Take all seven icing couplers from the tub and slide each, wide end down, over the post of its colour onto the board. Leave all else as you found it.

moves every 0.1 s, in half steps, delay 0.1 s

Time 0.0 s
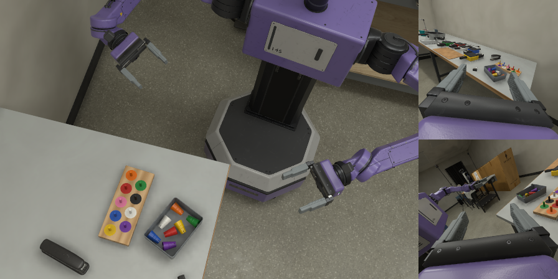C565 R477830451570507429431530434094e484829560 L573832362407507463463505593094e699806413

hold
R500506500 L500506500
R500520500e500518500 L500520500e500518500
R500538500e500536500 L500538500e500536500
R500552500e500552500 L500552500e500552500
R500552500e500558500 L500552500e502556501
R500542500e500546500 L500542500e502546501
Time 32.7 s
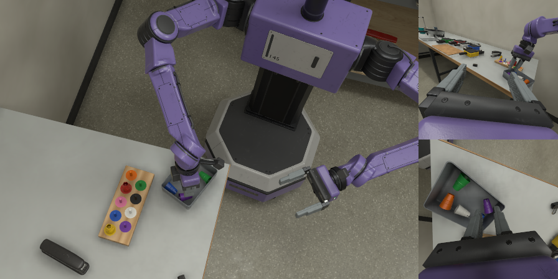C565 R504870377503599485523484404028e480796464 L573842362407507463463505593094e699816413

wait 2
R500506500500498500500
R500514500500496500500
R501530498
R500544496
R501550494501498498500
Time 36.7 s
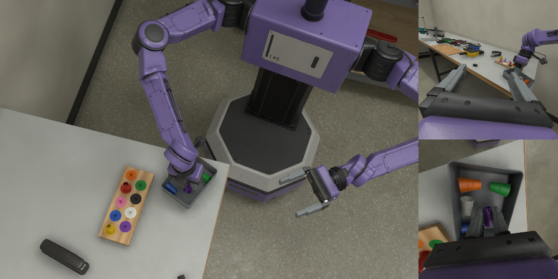C565 R506881384515599495593484467023e475808466 L573842362407507463463505593094e699816413

hold
R500504500
hold
hold
R500500500500500500510
R500500500500500500508
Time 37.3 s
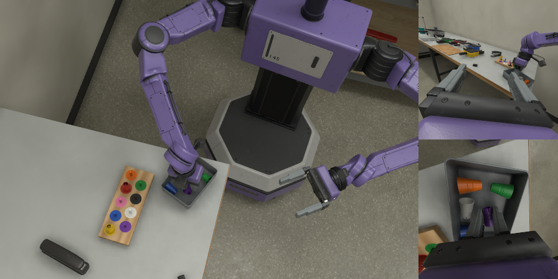C565 R506883384515599495593484467023e475809465 L573842362407507463463505593094e699816413

hold
hold
hold
hold
hold
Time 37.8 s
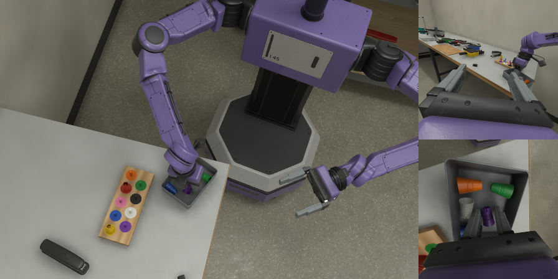C565 R506883384515599495593484467031e475809465 L573842362407507463463505593094e699816413

R500498500495500504500
R500498500488502509500
R498496499472504518500
R498494499460506527500e476480542
R499494497448506534500
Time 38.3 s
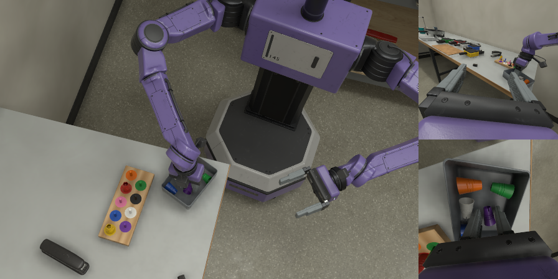C565 R506883384511599489593486467031e474808467 L573842362407507463463505593094e699816413

R499494497443506535500e478484543
R500494496442506537500
R500496496444504533500e487498525
R503496495454504528500
R502498497466502521500
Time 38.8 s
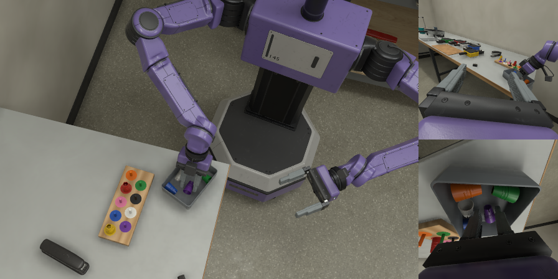C565 R506882383487588455594497466031e470805474 L573842362407507463463505593094e699816413

hold
R501500498490500505500
hold
R500500500
hold
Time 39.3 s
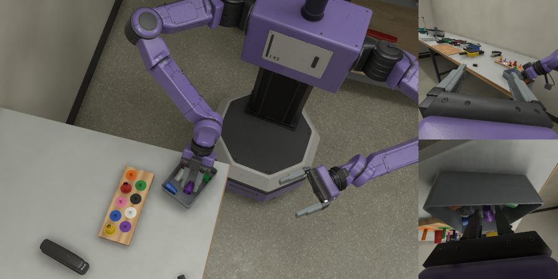C565 R506882383479579442594500465031e469806475 L573842362407507463463505593094e699816413

hold
R500498500500500500494
hold
R500500500500500500494
hold
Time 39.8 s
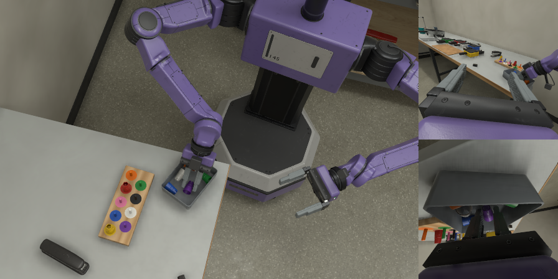C565 R506882383479579442594500465025e469806475 L573842362407507463463505593094e699816413

R500500500500500500494
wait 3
R500496500
R500488500
R500470500
R500448500502498501500e500480512
R500418500511490505500e501466517
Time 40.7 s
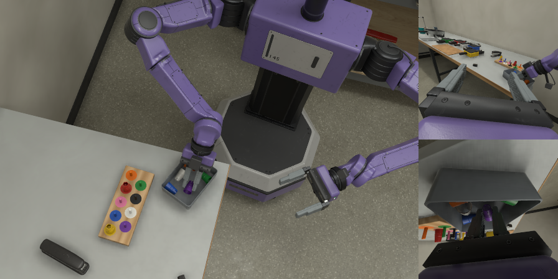C565 R506880383479579442594500465021e469805476 L573842362407507463463505593094e699816413

R495398497524478510500e509452512
R481400488542460519500e518450497
R468416480559444530500e531458470
R452444468567430539500e542474444
R439468458570422546500e552488424
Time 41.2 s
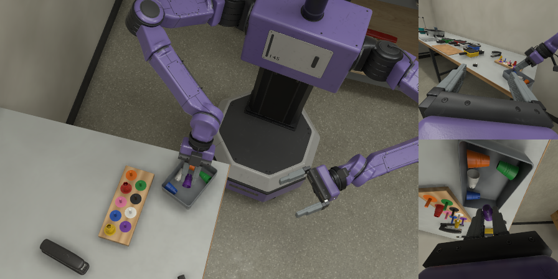C565 R504864382480586454598513483021e471797477 L573842362407507463463505593094e699816413

R430486450567416551500e556502417
R426494449565414554500e559514416
R422496447560412556500e557522423
R421498446558410557500e557526432
R419498445556410558500e553532437
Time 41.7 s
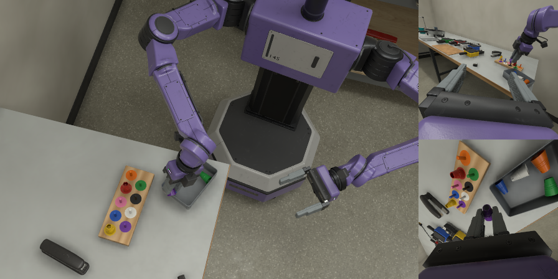C565 R490859372467593481580538547021e482798462 L573842362407507463463505593094e699816413

R416500446556410561500e550536442
R416500446555412563500e544538452
R416500446556416565500
R419498445553420570500
R422500444549424573500
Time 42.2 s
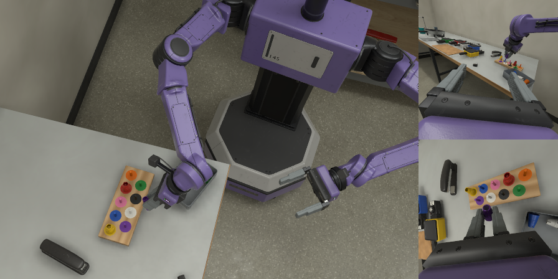C565 R474860362441580487521530593021e492804450 L573842362407507463463505593094e699816413

R428508448537434570500
R439520455529444560500
R456526468516462543500e499526497
R474530481508476526500e496526495
R489522491502488513500
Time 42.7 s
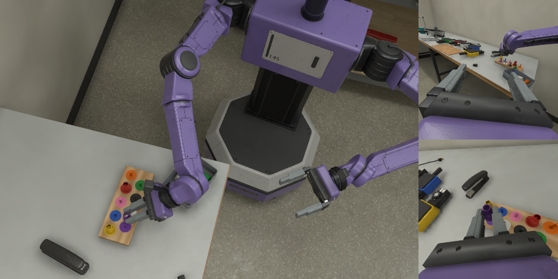C565 R462861353421556477475504597021e496810446 L573842362407507463463505593094e699816413

R495514497
hold
hold
hold
R500502500
R500508500501500503500
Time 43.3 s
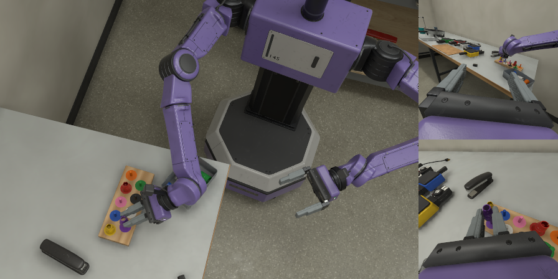C565 R459865351418550472467500595021e495812446 L573842362407507463463505593094e699816413

R500516500
R502524501501498506500
R502532501
R502538501
R500540500
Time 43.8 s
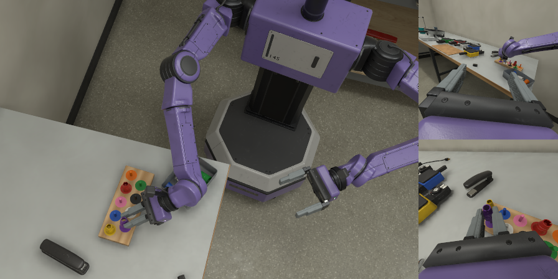C565 R460868351417548472467499594021e496814446 L573842362407507463463505593094e699816413

R500536500
R500530500
R500526500
R500518500
hold
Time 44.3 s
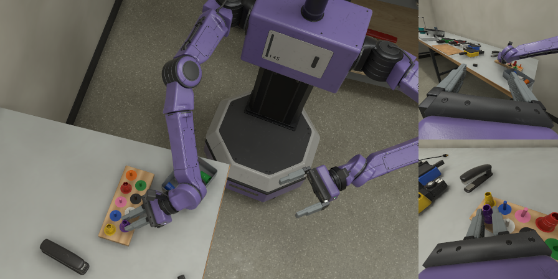C565 R460875351417548471467499594021e498817445 L573842362407507463463505593094e699816413

hold
hold
hold
R500500500502500501510
R500500500502500501507
hold
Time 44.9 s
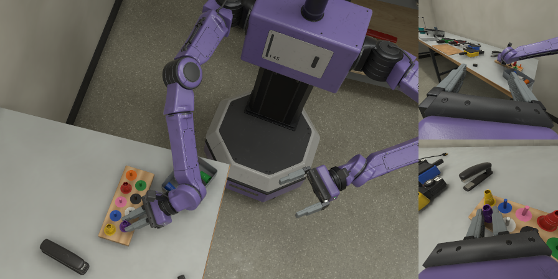C565 R460876351417548471467499594025e498818444 L573842362407507463463505593094e699816413

hold
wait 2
R500492500
R500480500
R499456502e486482508
R504436505498502499500
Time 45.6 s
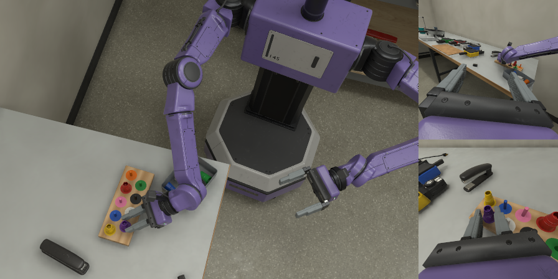C565 R460875351417548472467498594028e498818444 L573842362407507463463505593094e699816413

R524426526500514496500
R550430552502530489500
R579450582503550480500
R603472604502564473497
R616490617502572471500e526466492
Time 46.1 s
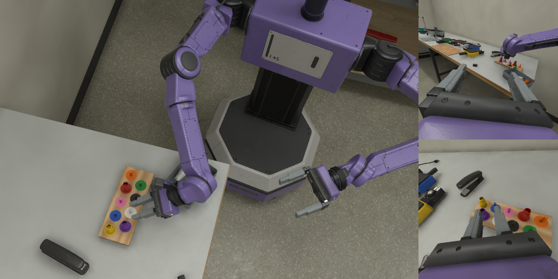C565 R467862359417553485482500598028e496810446 L573842362407507463463505593094e699816413

R622498625500578469500e526462495
R624500626497578470500e523454500
R624498626495580471500e525440506
R621500624492578471500e520436510
R615504618491574473500e513436517
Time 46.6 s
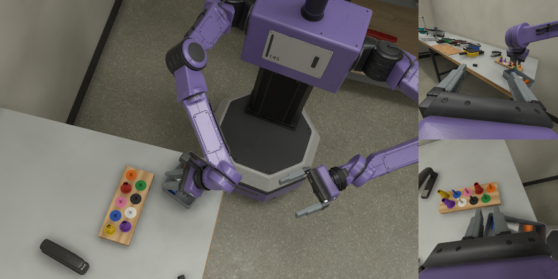C565 R491862383432570522531501595025e500801446 L573842362407507463463505593094e699816413

R594520598492562479500e504456517
R571534575493548484500e498478511
R544542546496530491500
R525538525
R511526512
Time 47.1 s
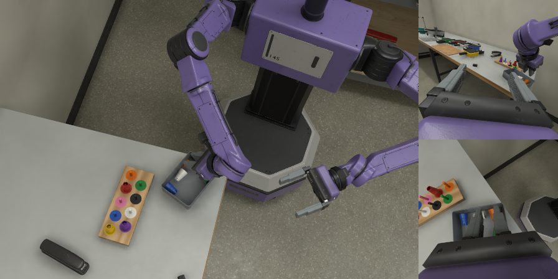C565 R506866399450578537561501579025e501792449 L573842362407507463463505593094e699816413

R504514505501504498500
R502504501
hold
hold
hold
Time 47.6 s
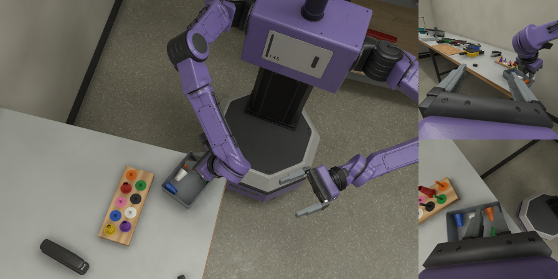C565 R507869400452579539564500577025e501793449 L573842362407507463463505593094e699816413

R499506502
R499514502
R500530504
R500544504
R502550504
R502548504e494530491
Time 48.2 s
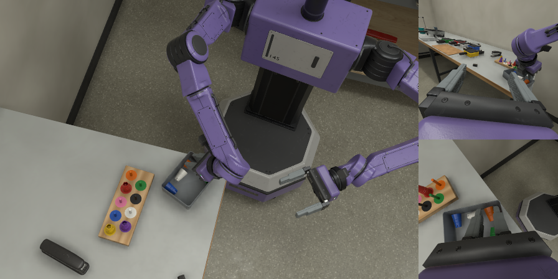C565 R507873400452579539564500577025e501795448 L573842362407507463463505593094e699816413

R502542501
R501536503
R500526500
R500518500
hold
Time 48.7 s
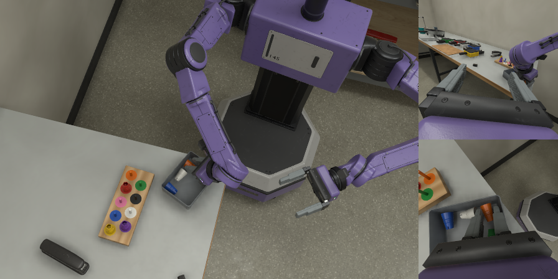C565 R507880401452579540564500577025e500800446 L573842362407507463463505593094e699816413

hold
hold
R500500500500500500494
hold
R500500500500500500494
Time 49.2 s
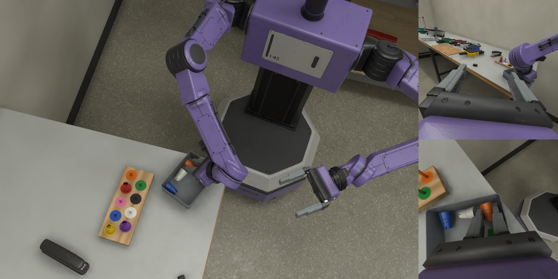C565 R507882401452579539564500577021e500801446 L573842362407507463463505593094e699816413

hold
R500500500500500500494
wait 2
R500496500
R500490500
R498474499
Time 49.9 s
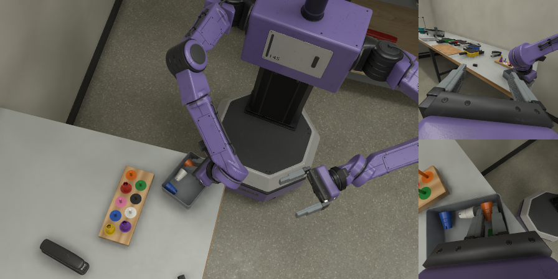C565 R507882401452579539564500577020e500801446 L573842362407507463463505593094e699816413

R498454499499500497500
R497422498492502490500e479454530
R492396497484506481500e456442553
R470396495466512460500e407452588
R446412492447520441500e366480624
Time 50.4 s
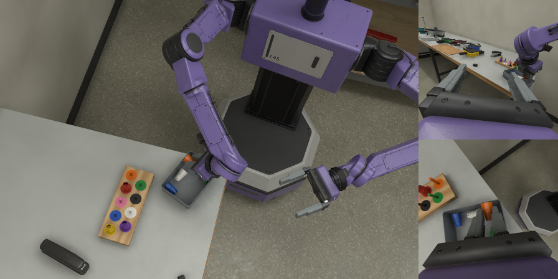C565 R507869400458583536565500576020e498795450 L573842362407507463463505593094e699816413

R419444487432524427500e340522655
R400468483423526424500e344560672
R389488481420524424500
R388494480416526427500
R386496479414526430500
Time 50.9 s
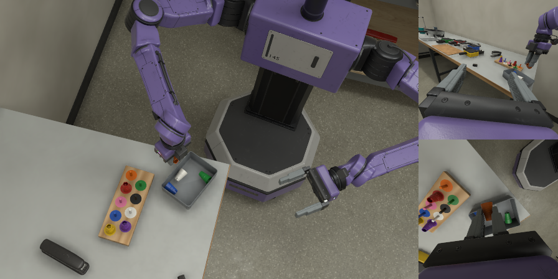C565 R493860398501600501575499567020e470798478 L573842362407507463463505593094e699816413

R386496479409526434500
R388498480410526440500
R393502483413524446500
R405512486428522457500
R422522489444518470500
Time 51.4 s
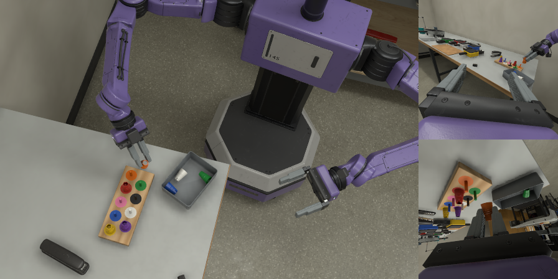C565 R470860393540569440584498554020e460815507 L573842362407507463463505593094e699816413

R448530493463514480500
R470530495479508489500
R487524499
hold
R500506500
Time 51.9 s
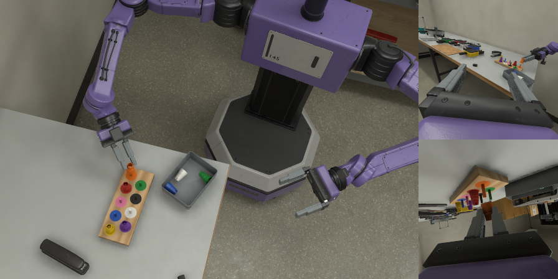C565 R461864392542550424588499548020e460821513 L573842362407507463463505593094e699816413

hold
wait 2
R500504500
R498510499501500498500
R498520499501502498500
R498530499500502496500
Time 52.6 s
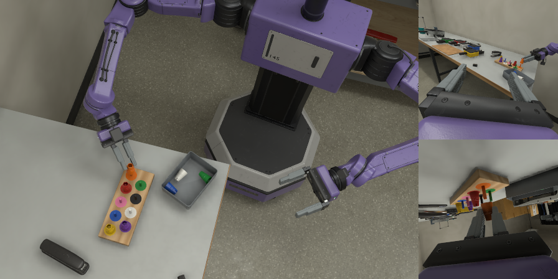C565 R461865392542550424588499548020e460821513 L573842362407507463463505593094e699816413

R500538500
R500542500
R500536500500500500500
R500532500
R500522500
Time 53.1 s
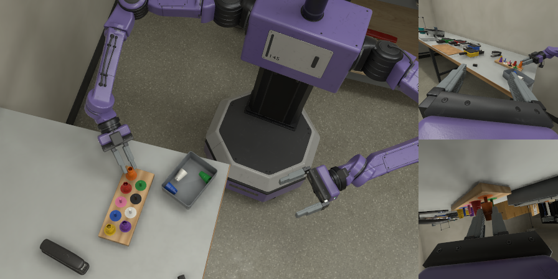C565 R461871392542549424588497547020e460823511 L573842362407507463463505593094e699816413

R500514500
hold
hold
hold
R500500500500500500510
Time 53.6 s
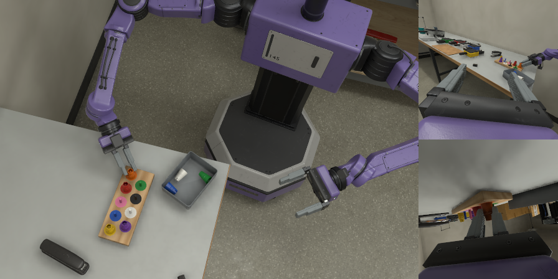C565 R461875392542549424588497547020e460823511 L573842362407507463463505593094e699816413

R500500500500500500507
hold
hold
R502500501
hold
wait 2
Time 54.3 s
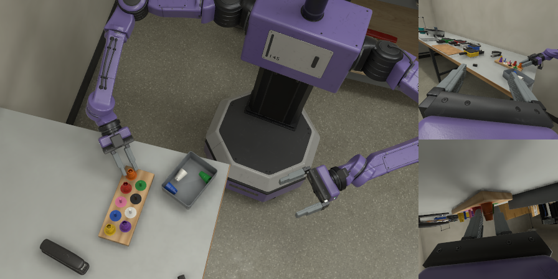C565 R461875392542549424588497547027e460823511 L573842362407507463463505593094e699816413

R500490500
R500476500
R500450500
R506430501502498501500
R543424499507490504500
R588434498514480511500
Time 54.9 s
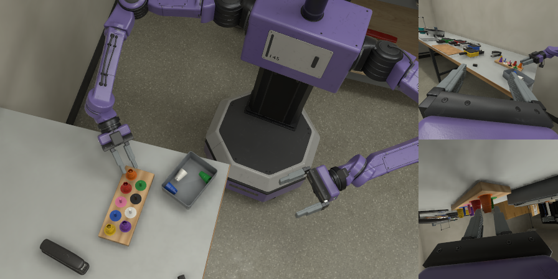C565 R461871392542549424588497547027e460822512 L573842362407507463463505593094e699816413

R631458497521470515500e498482480
R656478498523464519504
R668492498524460522500
R670498499523458524500
R668500498522460525500
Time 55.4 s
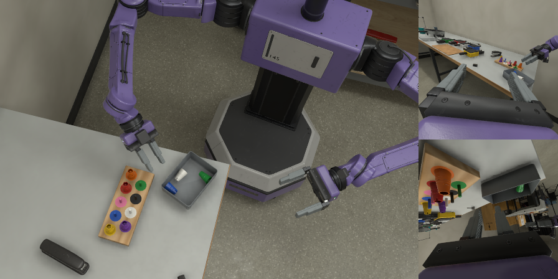C565 R485861391550562439578498562031e460818508 L573842362407507463463505593094e699816413

R660506500520462524500
R634522501517468522500e515476420
R600540501513474517500
R561546500508484510500
R531540500504490505500
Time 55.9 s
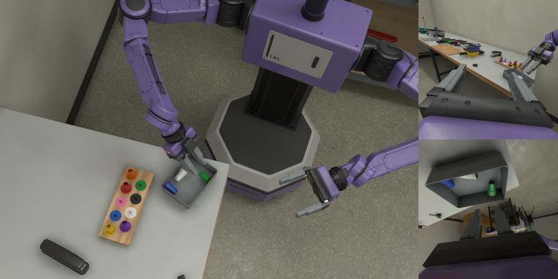C565 R514863391551577461561500579031e462812493 L573842362407507463463505593094e699816413

R512526500
R504514500
hold
hold
hold
